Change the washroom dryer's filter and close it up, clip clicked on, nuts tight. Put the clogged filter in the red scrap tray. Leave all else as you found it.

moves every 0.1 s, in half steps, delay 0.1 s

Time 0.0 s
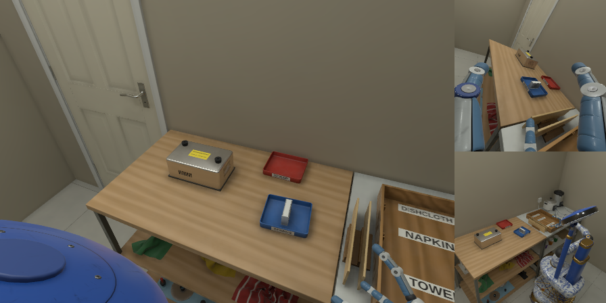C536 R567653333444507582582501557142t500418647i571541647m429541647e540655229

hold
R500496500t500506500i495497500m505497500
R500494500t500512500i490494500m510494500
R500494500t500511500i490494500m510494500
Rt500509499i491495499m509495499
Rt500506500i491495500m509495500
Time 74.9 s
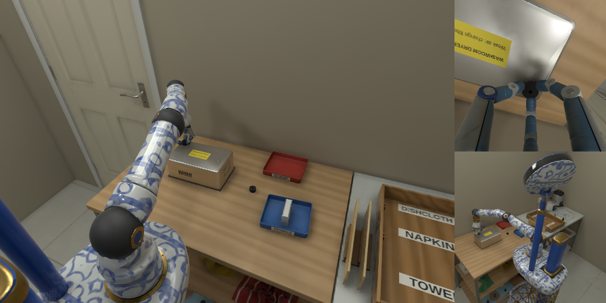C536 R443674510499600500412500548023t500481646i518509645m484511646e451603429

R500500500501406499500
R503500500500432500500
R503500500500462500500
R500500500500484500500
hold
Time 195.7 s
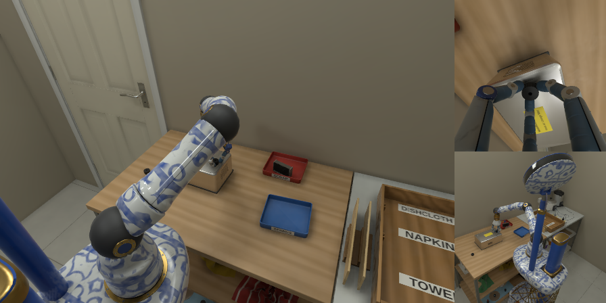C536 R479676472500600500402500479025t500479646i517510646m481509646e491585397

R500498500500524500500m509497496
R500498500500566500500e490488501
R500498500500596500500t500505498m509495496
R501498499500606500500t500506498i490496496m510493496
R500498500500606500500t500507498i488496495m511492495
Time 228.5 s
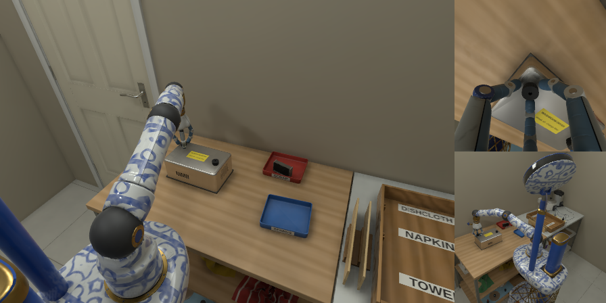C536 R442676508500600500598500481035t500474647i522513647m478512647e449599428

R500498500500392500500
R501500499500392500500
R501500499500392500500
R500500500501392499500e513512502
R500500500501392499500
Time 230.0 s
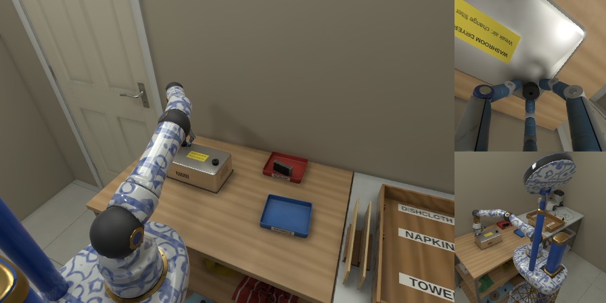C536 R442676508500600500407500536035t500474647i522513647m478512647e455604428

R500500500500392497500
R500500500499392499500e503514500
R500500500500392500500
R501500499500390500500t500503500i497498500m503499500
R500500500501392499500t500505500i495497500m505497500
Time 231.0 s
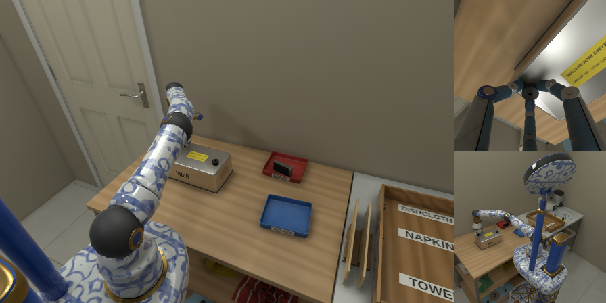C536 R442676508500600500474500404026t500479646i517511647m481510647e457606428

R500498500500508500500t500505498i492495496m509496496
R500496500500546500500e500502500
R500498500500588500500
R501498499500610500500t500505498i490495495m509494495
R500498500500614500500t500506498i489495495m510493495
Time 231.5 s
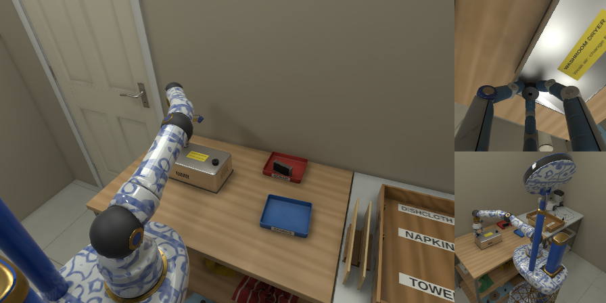C536 R442676508500600500445500417024t500480645i517509646m482510646e457606428

R501498501500616500500t500507497i487494494m512492494
R501496501501614501500e499496501
R500498500500614503500t500507497
R501498499500614503500
R503498500500614500500i486495493m510492494
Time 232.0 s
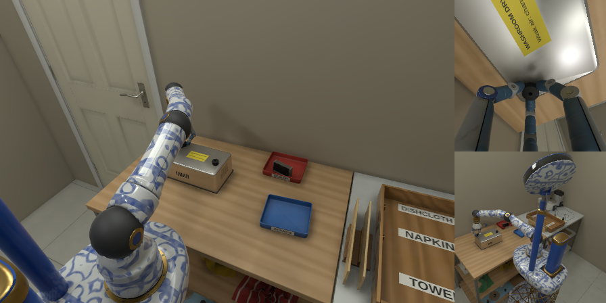C536 R442676508500600500400500505023t500481645i517509646m483510646e456605428

R501498501500616500500
R501496501499614501500e494500500
R500496500499614501500
R503498500500614500500
R501498499500616500500
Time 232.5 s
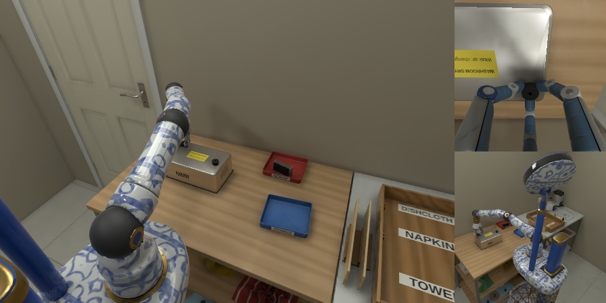C536 R442676508500600500453500588023t500480645i517509646m483509646e454603428

R501496499501614501500
R501496501501614501500
R501496501500614500500e493496498
R500498500500614500500
R501498499500616500500
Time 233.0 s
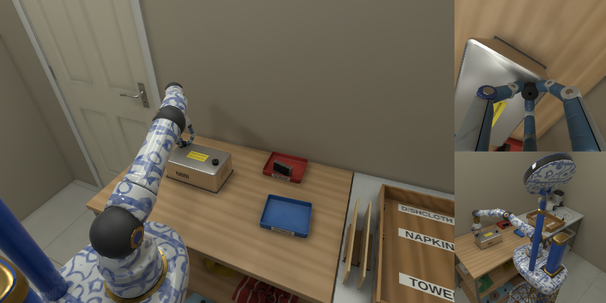C536 R442676508500600500552500585023t500480646i517509646m482509646e452601428

R501496499501614501500i488496494m512495494
R500496500501612501500
R500496500499614501500e493498498
R500496500499614501500
R500498500500614500500
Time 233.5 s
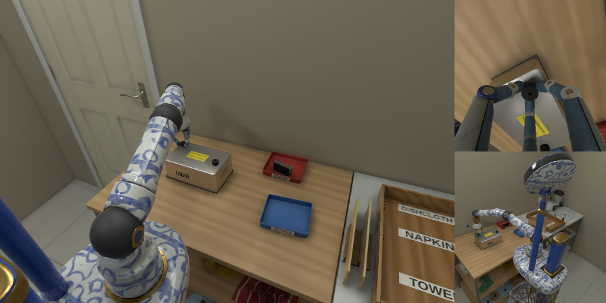C536 R442676508500600500600500498023t500480646i516510646m482509646e450599428

R500498500500616500500
R500496500500608500500t500506497i491497496m509495496
R500496500500584500500t500502499i497499499m503498499
R500496500500554500500t500499500i501500500m499500500
R500498500500526500500t500498500i501500500
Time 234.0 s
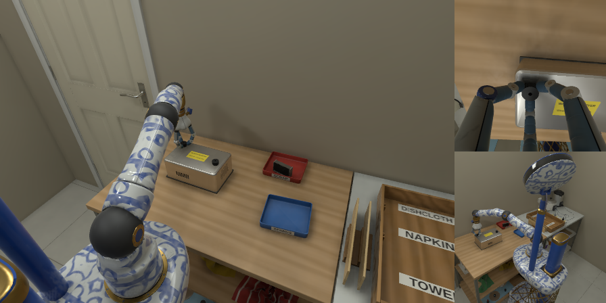C536 R442676508500600500556500417024t500480645i517510646m482510646e447597428

Rt500497500i501501499m499500499
Rt500497500i502501499m498500499
Rt500498500
R499500499500492500500i501501500
R499500499500456500500i502501501m499501501
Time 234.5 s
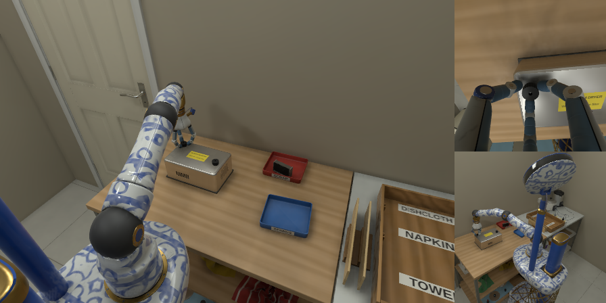C536 R442676508500600500546500411030t500477645i519511645m479511646e447597428

R501498499500416500500t500499501i502501501e514506498
R501500499501396499500t500498501i502501501m499502501
R503500500501392499500i502501501
R500498500500392500500
R500498500500390500500
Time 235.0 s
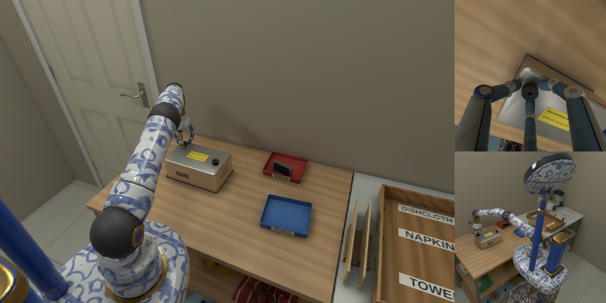C536 R442676508500600500592500462034t500475646i521513646m478513646e449598428

R500500500500392500500t500499500e511510498
R500500500501392499500
R500500500501392499500
R500498500500390500500
R501500499499392499500
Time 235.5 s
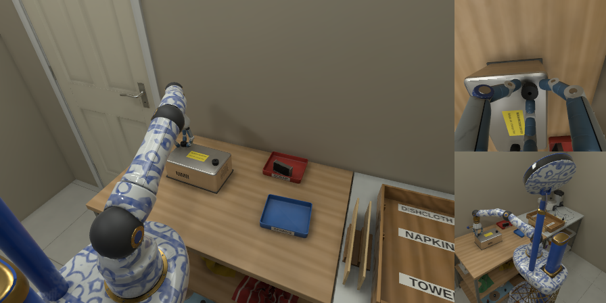C536 R442676508500600501583500556035t500474646i522513647m478513646e452600428

R503500500500392500500e511512500
R500500500501390499500
R500500500501392499500
R499500499499392499500
R501498499499392499500
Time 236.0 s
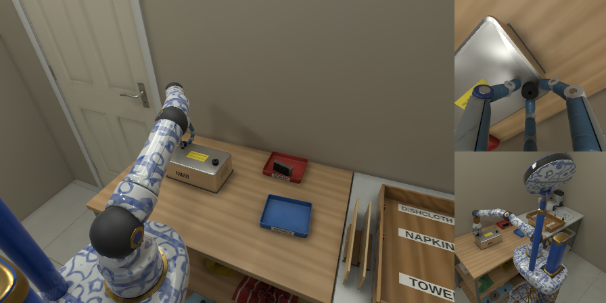C536 R442676508500600501498499600036t500474646i522513647m478513646e454602428

R500500500500392500500
R500500500500390500500e507512499
R500500500500392500500
R500500500501392499500
R500498500501390499500
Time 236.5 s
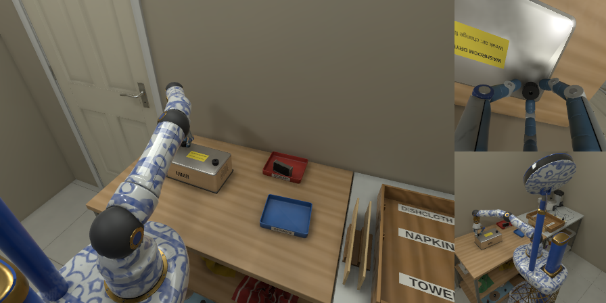C536 R442676508500600500416500554036t500474646i522513647m478513646e455604428

R500498500501390499500
R501500499500392500500e508512500
R501500499500392500500
R500500500501392499500
R497500500501392499500t500502500i497498500m502499500
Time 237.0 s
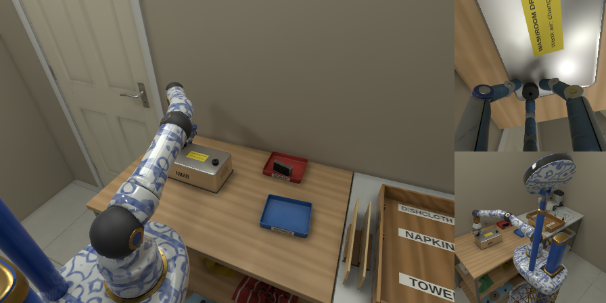C536 R442676508500600500409500459036t500474646i522513647m478513646e457606428

R499500499501392499500t500504500i495497500m504497500
R503500500500398500500t500504500
R501498501500434500500t500504500i496498500m504497500
Rt500501500i498499499m502499499
R499500499t500503499i494496497m507497497
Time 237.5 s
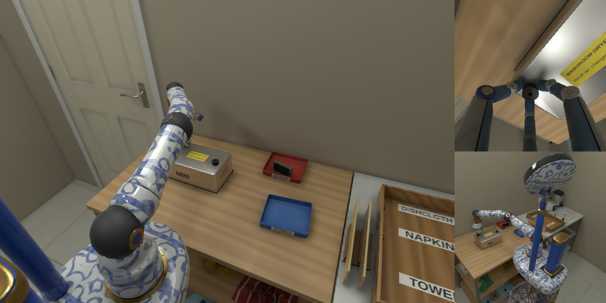C536 R442676508500600500472500404028t500478646i518511647m480510647e457607428

Rt500506497i489493494m511495494
Rt500507496i488493494m512494494
R500498500500508500500t500507497m512495495
R500498500500546500500i488494494m512495495e501504501
R500498500500588500500
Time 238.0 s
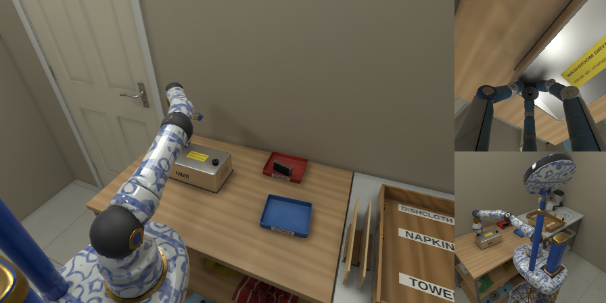C536 R442676508500600500471500404024t500480645i517509646m481509646e457606428

R501498499500610500500t500507497i486494493m512493494
R500498500500614500500
R501498501499614501500
R501498501499612501500e494500500
R501498501500614500500i485495493
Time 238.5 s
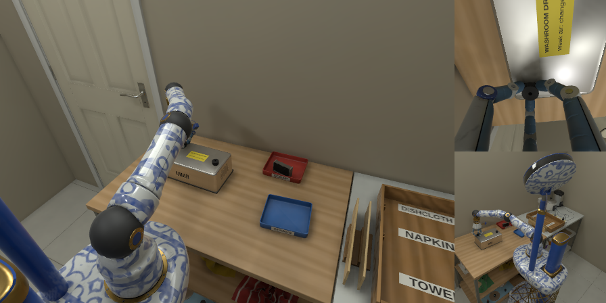C536 R442676508500600500407500464024t500480645i518509646m483510646e456605428

R500498500500614500500m511492494
R500498500500614500500
R500498500500616500500
R501498501501616501500e499494499
R501498501501614501500
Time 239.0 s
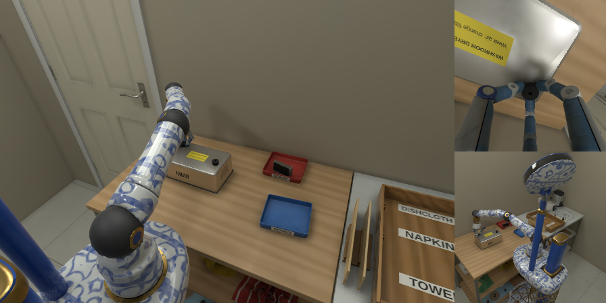C536 R442676508500600500422500563024t500480645i518509646m483509646e454603428

R503498500499614501500
R500498500499614501500
R500498500500614500500
R501498499500614500500e499494499
R500498500500614500500
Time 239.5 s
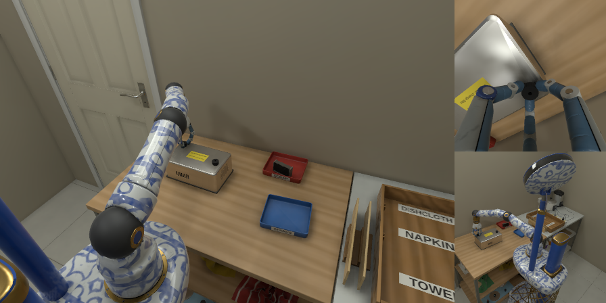C536 R442676508500600500514500599023t500480645i518509646m483509646e453602428

R500498500501614501500
R500498500501614501500i485496494m510493495
R501498499500614500500
R500498500500614500500
R500498500500614500500e494496500
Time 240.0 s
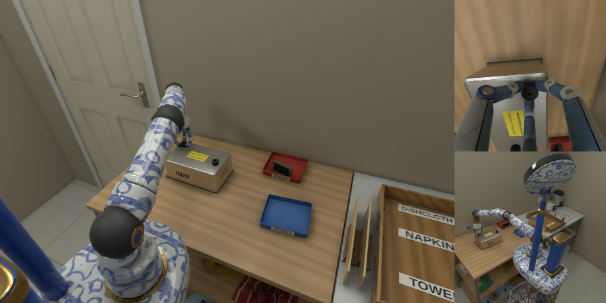C536 R442676508500600500592500538024t500480645i517509646m482508646e451600428

R500498500500614503500
R500498500500614503500
R500498500500614500500
R500498500500610500500t500506498i490496496m509495496
R500498500500582500500t500502500i496499499m503498499
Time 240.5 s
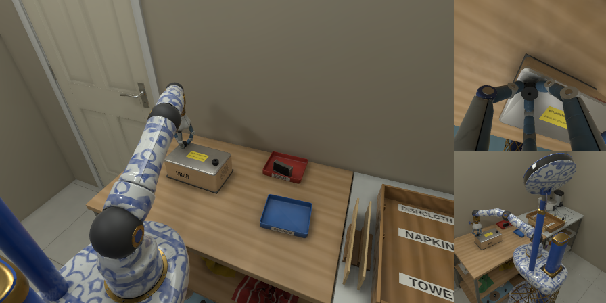C536 R442676508500600500580500440024t500480645i516510646m481508646e449598428

R499498499500552500500t500499500i501500500m499500500
R499498499500526500500t500498500m499500500
Rt500498499i501501499m499500499
R500500500t500497500i501501500m498501500
Rt500498500i501501500m498501500
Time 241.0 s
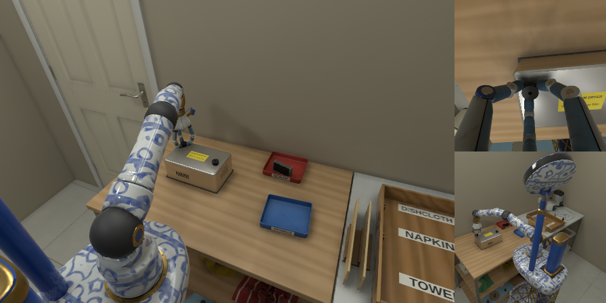C536 R442676508500600500546500411028t500478646i519510647m480509646e447597428

R500500500500492500500t500499500i501501500
R500500500500456500500t500501500
R500500500500416500500i501501500m499501500e513510499
R500500500500396500500t500499501i502501500m499502500
R503498500501392499500t500498501i502501500
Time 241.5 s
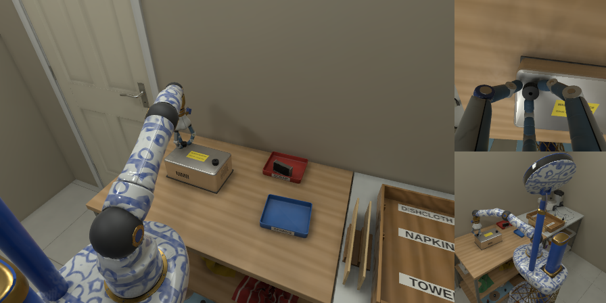C536 R442676508500600500571500430031t500477645i520512647m478510646e448598428

R500498500501392499500i502501500m500502500
R500498500501392499500t500498500
R501500499500392500500
R501500499499390499500t500499500e513512499
R500500500500392500500
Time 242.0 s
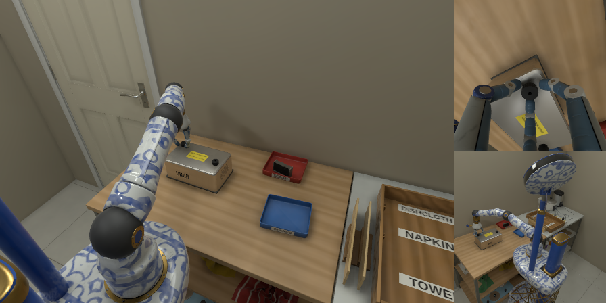C536 R442676508500600500598500520035t500474646i522513647m478513646e450599428

R500500500500392500500
R501500499501392499500
R500500500501392499500
R500500500500392500500
R500500500499392499500
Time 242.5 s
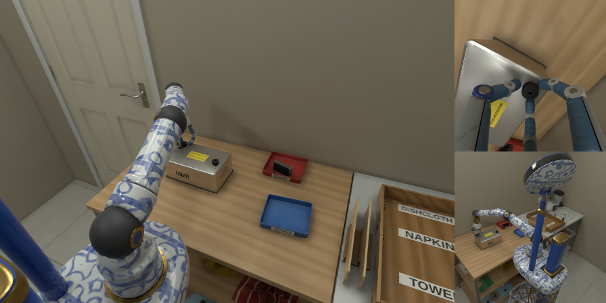C536 R442676508500600501537499593035t500474646i522513647m478513646e453601428

R501500499499392499500e507514499
R500498500500392500500
R500500500500392500500
R499500499501392499500
R499500499501392499500
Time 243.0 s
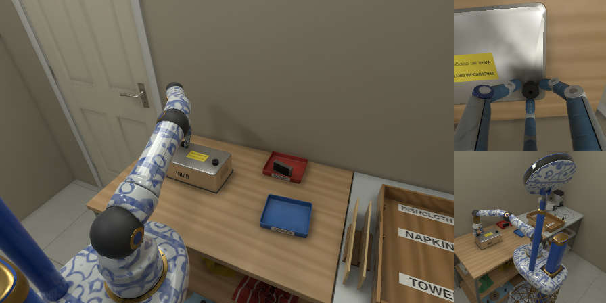C536 R442676508500600500443500582035t500474646i522513647m478513646e454603428

R500498500500390500500
R501500501499390499500e504516499
R500500500501392499500
R501500499500392500500
R500498500500390500500
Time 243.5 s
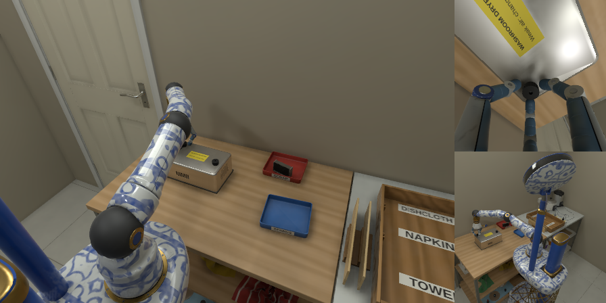C536 R442676508500600500400500498035t500474646i522513647m478513646e456605428

R499500501501392499500
R500500500501392499500t500502500i498499500m502499500
R501498499501392499500t500504500i496497500m504498500
R500500500500398500500t500504500e506510497
R500500500500436500500t500504500i496497500m504498500
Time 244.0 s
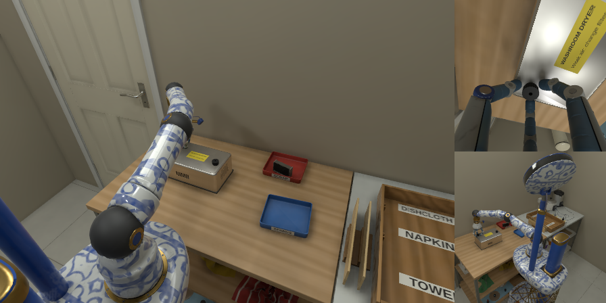C536 R442676508500600500447500415032t500476646i521512647m479512646e457606428

R501500499500474500500t500501500i498499499m502499499
Rt500504498i494497497m506497497
Rt500506497i491495495m510495495
R500500500500508500500m509495496
R500498500500544500500i491495496m509495496
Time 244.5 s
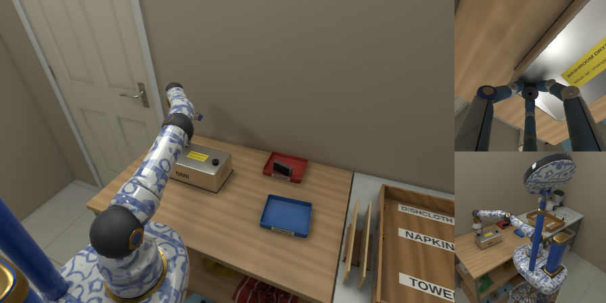C536 R442676508500600500474500403025t500480646i517510646m482510646e457607428

R500498500500582500500
R500498500500602500500t500506498m509494496
R500498500500604500500t500507497i489495495m510493495e499500501
R501498501500606500500t500508497i488494494m512492494
R501498501499606501500i487494494
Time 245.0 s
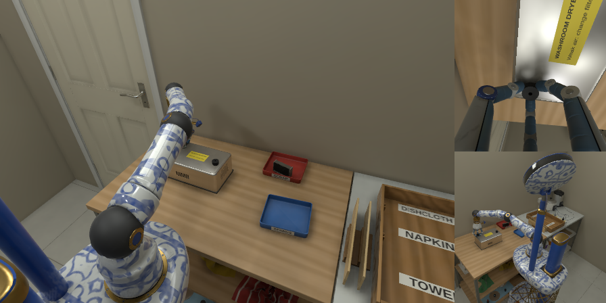C536 R442676508500600500419500441024t500480645i517509646m483510646e457606428

R500498500499606501500
R500498500500604500500i486494494
R500498500500604500500
R501498501500606500500
R501498501501606501500
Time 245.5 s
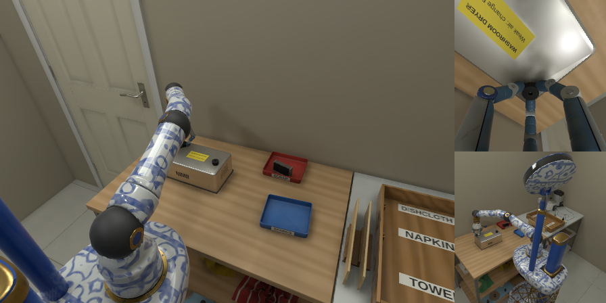C536 R442676508500600500405500531023t500481645i517509646m483510646e455604428

R501498501501604501500e501496499
R501498501499606501500
R501498501499606501500
R500498500500606500500
R501498499500604500500
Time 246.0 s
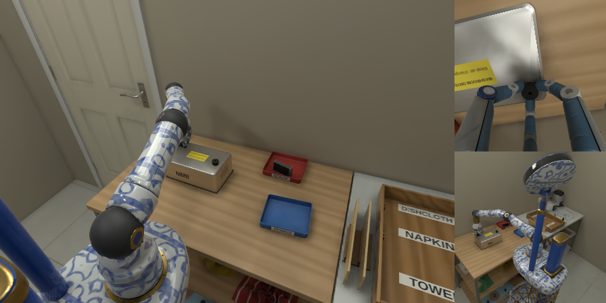C536 R442676508500600500471500596023t500480646i517508646m483509645e454603428

R501498499500604500500
R500498500500606500500e497494497
R500498500500606500500
R501498499500600500500
R500498500500578500500t500507497i488498495m508493496
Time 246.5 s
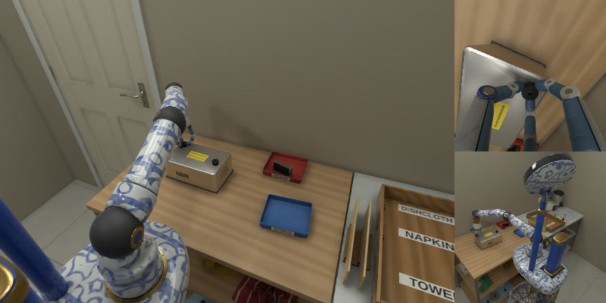C536 R442676508500600500562500579023t500480646i517508646m483510646e452601428

R501498501501552501500t500506498i489500496m506493497
R501498501501526501500i487500495m505491496
R501498499t500507497i486501495m508489495
Rt500509496i485500494m509488494
Rt500510496i486497494m509488494
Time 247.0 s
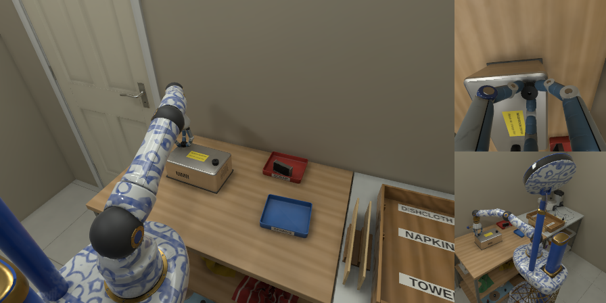C536 R442676508500600500588500547024t500479646i517509646m483512646e451600428

Rt500507497i490497496m507492496
Rt500502499i497499499m502497499
Rt500499500i501500500m499500500
Rt500499500i501501500m499500500
R500498500t500498500i501501500m498501500
R500498500t500497500i501501500m498501500
Rt500494500i505504500m495502500
Rt500493500i507505500m493503500
Ri507504500m494502500
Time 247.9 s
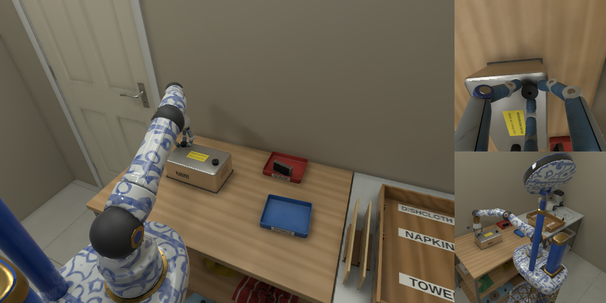C536 R442676508500600500588500547034t500474646i521512646m480514646e451600428

Rm496501500
hold
Rm498500500
R500494500t500497500i503502500m496501500
R500468500t500491500i508505500m492504500
R500442500504500499500t500486500i512507500m488507500
